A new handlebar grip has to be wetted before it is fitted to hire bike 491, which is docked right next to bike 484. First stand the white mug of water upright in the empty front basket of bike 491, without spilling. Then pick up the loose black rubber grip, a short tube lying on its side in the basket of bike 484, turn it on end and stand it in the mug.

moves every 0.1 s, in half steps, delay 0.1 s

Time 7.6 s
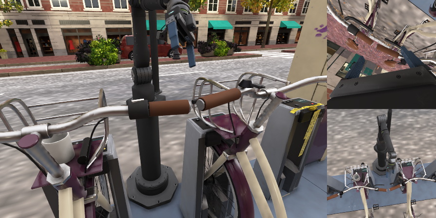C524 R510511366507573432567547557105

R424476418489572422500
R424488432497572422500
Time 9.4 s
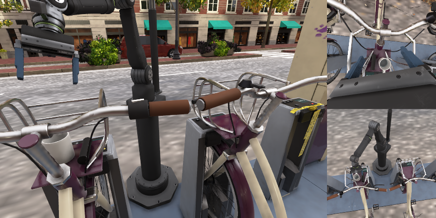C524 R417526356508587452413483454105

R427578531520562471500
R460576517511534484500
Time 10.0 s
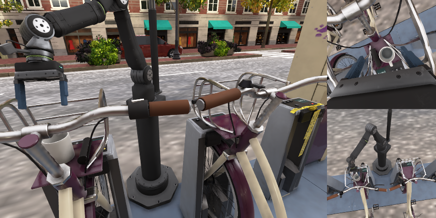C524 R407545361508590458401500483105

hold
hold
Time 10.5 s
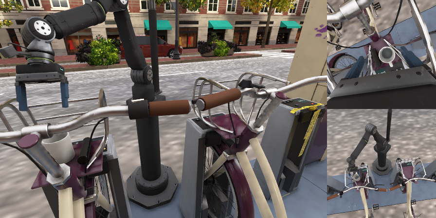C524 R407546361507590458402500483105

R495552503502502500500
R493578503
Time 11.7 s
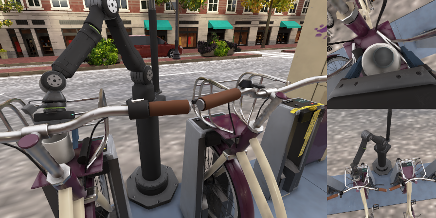C524 R404585362506591458401500485105

R500498500500500500460
R500498500500500500460
R500500500500500500460
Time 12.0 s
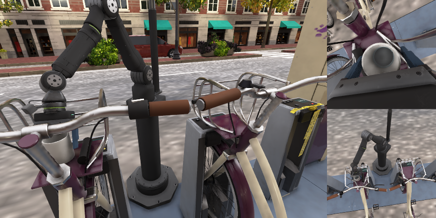C524 R404585362506591458401500485102

R500500498500500500460
R500500500500500500460
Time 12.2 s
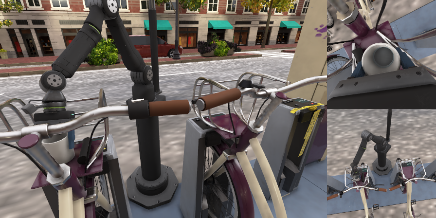C524 R404585362506591458401500485079

R500500500500500500490
R500494500500500500490
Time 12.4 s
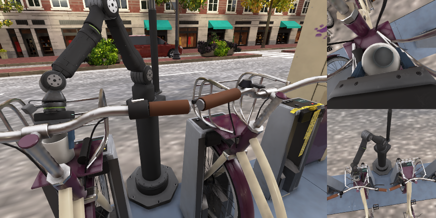C524 R404585362506591458401500485079

R500474500500500500490
R502448498
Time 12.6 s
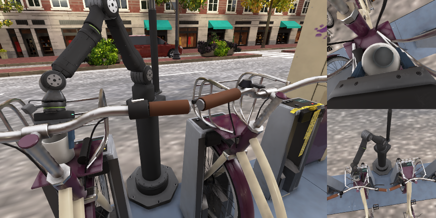C524 R404583362507591458401500485079

R504420499
R506402499
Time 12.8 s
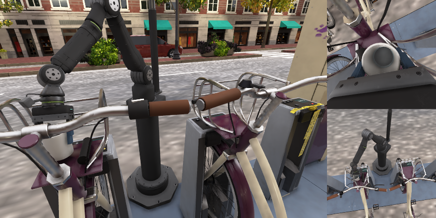C524 R405575362506591458401500485079

R508394502
R508396500
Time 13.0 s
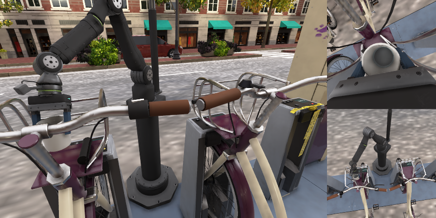C524 R405564362506591458401500485079

R506414499
R504440499
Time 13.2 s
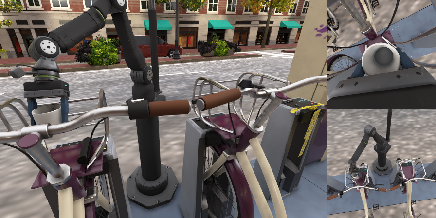C524 R406555362506591458401500485079

R502470500
R500490500
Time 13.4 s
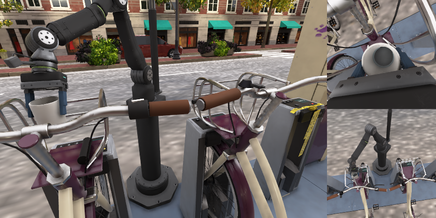C524 R406551362506591458401500485079

hold
hold
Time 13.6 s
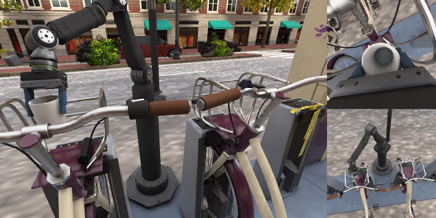C524 R406551362506591458401500485079

R500470498
R501438496
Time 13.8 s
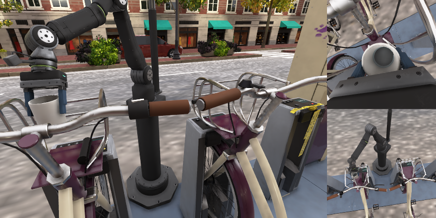C524 R406549362506591458401500485079

R503404494
R508388491
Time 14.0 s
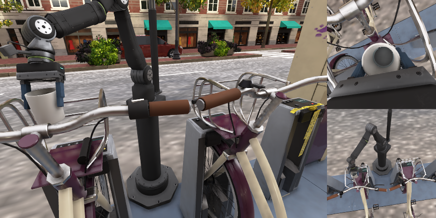C524 R407540361507591458401500485079

R531382496502496500500
R561394500502492500500
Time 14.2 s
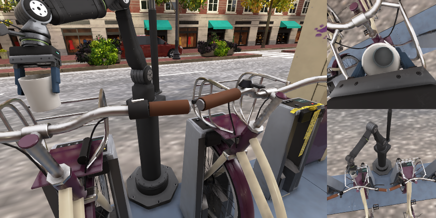C524 R409527360507591459401500484079

R598430509500486500500
R619472515500482500500
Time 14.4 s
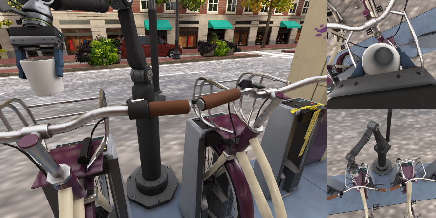C524 R419519361508591459402500480079

R633492520502480500500
R635498520502480500500
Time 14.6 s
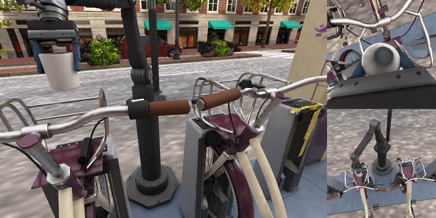C524 R433518363511591460404500473079

R634498522500480500500
R634500522500478498500
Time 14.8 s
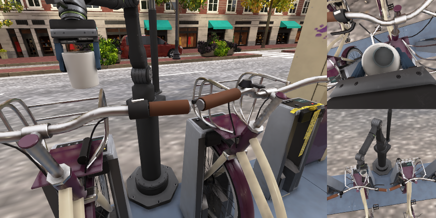C524 R447518365513591461406499466079

R632500522500478498500
R634500522500478500500
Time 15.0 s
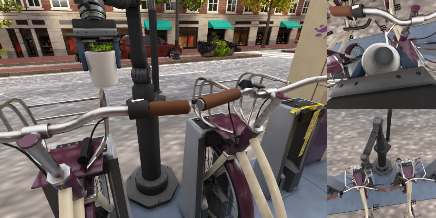C524 R461518368517591463409500458079

R635498527500480500500
R635498530500480498500
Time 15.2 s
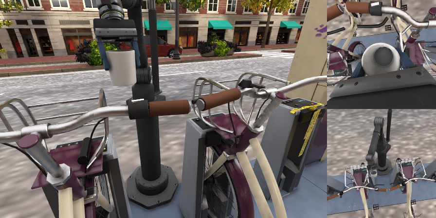C524 R476518371519591464412499452079

R630498534500478498500
R630500536500478500500
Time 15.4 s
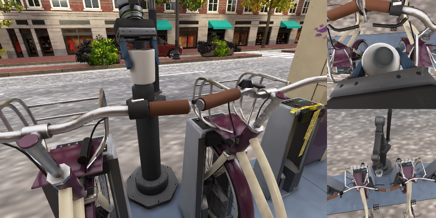C524 R489518374522591465416500445079

R633500540500478500500
R630498544500478500500
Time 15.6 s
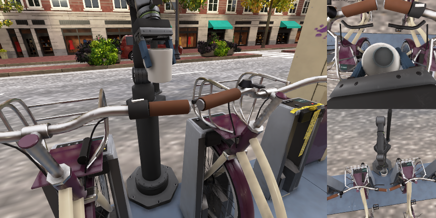C524 R503518378525591467421499439079

R628498545500478498500
R627498547500478498500
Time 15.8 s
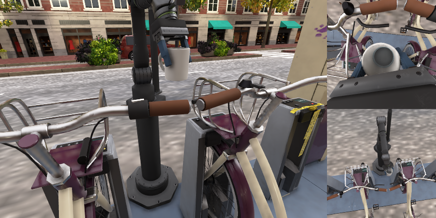C524 R517518383527591469426500433079

R625498551500478500500
R623498557500478500500
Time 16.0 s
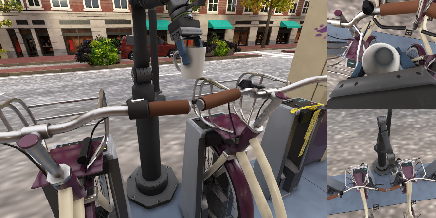C524 R530518389529591472432499427079

R623500559502478498500
R621500558500478498500
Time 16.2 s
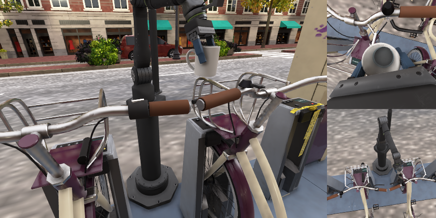C524 R543518395532591474437500422079

R623500561500476498500
R622500563500476498500
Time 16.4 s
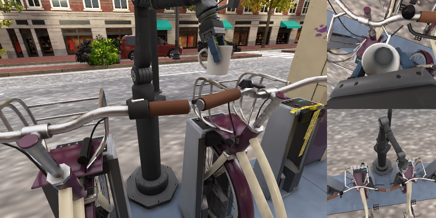C524 R556518402534591477444500417079

R619512558500478498500
R614532555498480498500
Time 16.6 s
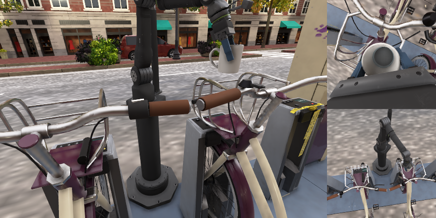C524 R569519408536591480451500413079

R582570538500486498500
R557604523500490500500
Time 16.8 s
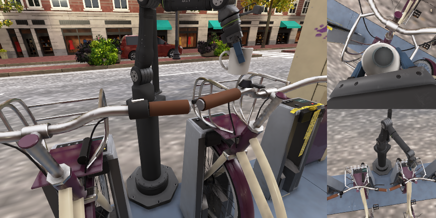C524 R578526413538591482456500410079

R525624507
R508630500
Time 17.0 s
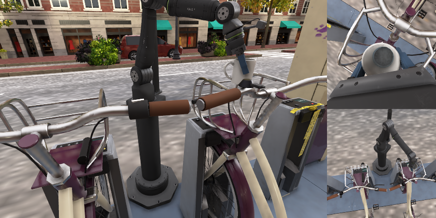C524 R582539414538591482458500409079

R499636496
R497632493
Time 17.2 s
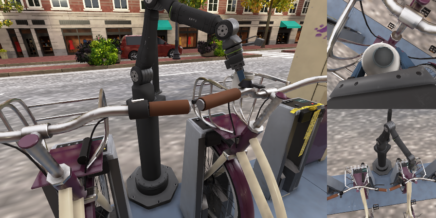C524 R582553414538591482458500409079

R497628493500500500500
R499618496
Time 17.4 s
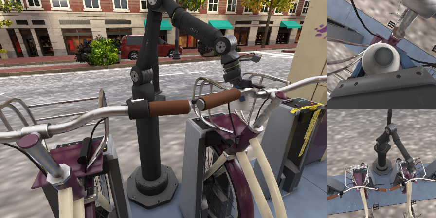C524 R582567413538591482458500409079

R498592498
R498566500
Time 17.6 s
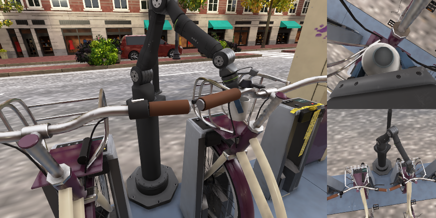C524 R582578413538591482458500409079

R498544500
R498532500500500500525
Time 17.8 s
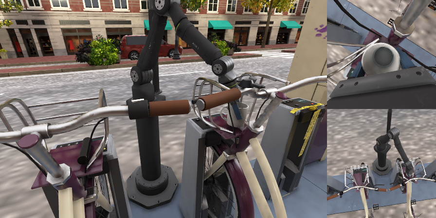C524 R582583413538591482458500409079

R498516500
hold
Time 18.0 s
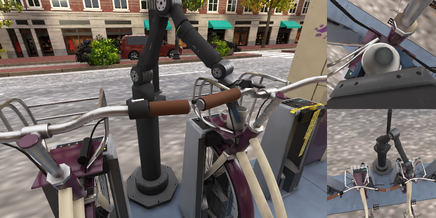C524 R582585413539591482458500409079

R500502500
hold
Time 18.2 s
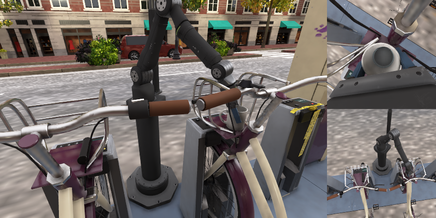C524 R582585413539591482458500409096

hold
hold
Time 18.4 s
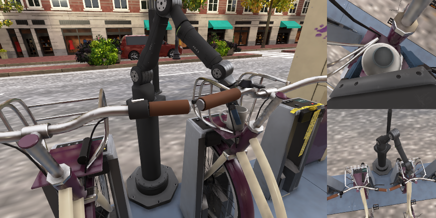C524 R582585413538591482458500409104

hold
R500472500
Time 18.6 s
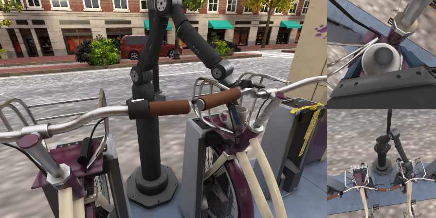C524 R582585413538591482458500409104

R500442500
R500416500498500500500
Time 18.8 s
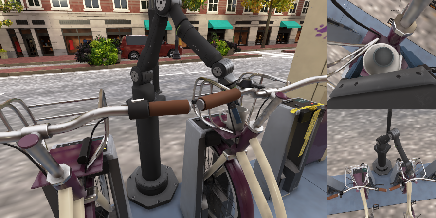C524 R582579413538591482458500409104

R500404498496500501500
R500384498491500502500
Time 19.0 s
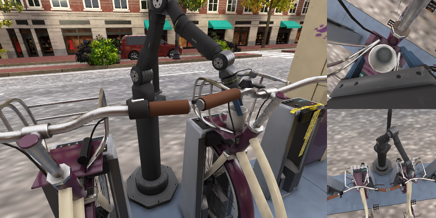C524 R582569413538590481458499409104

R499370496489500504500
R497366495487500504500
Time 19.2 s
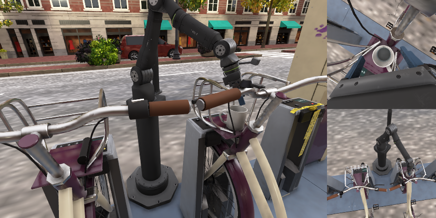C524 R582555412537590477458494409104

R488374489485500503496
R458390473481504502500
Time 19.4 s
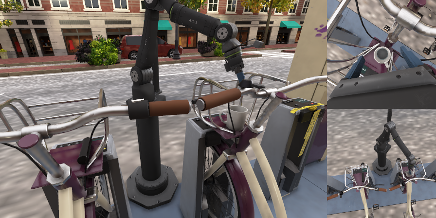C524 R581542411536589472458489410104

R425416455479508502492
R399450442479512502500
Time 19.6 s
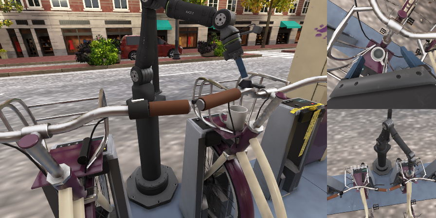C524 R573532407535587464456482412096

R388484437480514500496
R381496432480514500500
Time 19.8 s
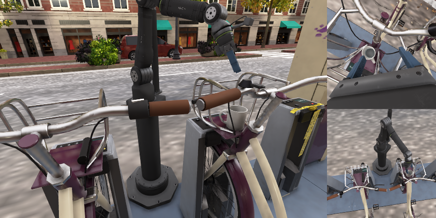C524 R562530400533584457452476416092

R379498431480514500495
R379500433480516498500
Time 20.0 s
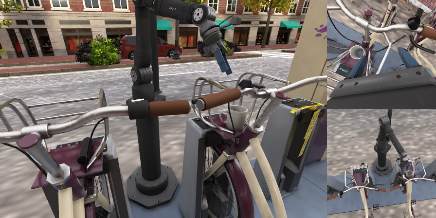C524 R549529393531580449448470420087

R380500438482516497495
R377498439484514497500
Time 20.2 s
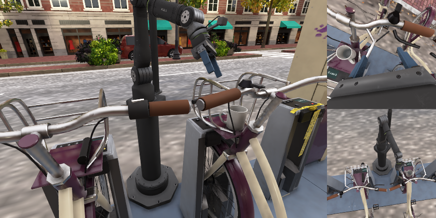C524 R536529386529576442443466426082

R377498443488514498496
R375500451493516497500
